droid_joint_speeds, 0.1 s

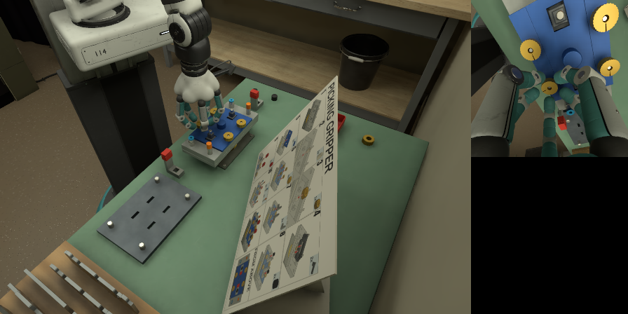R joints -18 19 143 0 18 73, 355 99 89, 0 0 -100, 58 -81 0, 31, tips 0 -24 146, 23 -7 146, 14 18 146, -14 19 147, -23 -7 147. Torso joints 775. Base. Camera 938 -186 636, -57 38 -73, 57 82 -2

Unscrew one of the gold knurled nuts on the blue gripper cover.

[0.01, 0.02, -0.01, 0.03, 0.00, 1.93, 0.80, 0.000, 0.000, 0.000, 0.000, 0.000, 0.000, 0.000, 0.000, 0.000, 0.000, 0.000, 0.000, 0.000, 0.000, 0.000, 0.000, 0.000, 0.000, 0.00]
